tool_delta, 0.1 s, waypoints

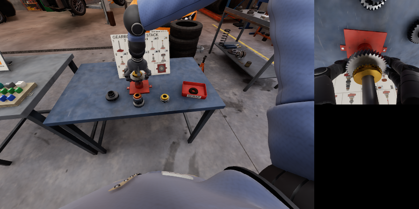R -132 435 590, -16 93 33, -98 -11 -16, 87, tips 0 -57 177, 15 51 178, -15 54 178. Base. Camera 524, 0 77 63, 100 0 0

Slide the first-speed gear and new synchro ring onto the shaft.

R515495538499501500485t500526497i500478497m500476497 B500500500
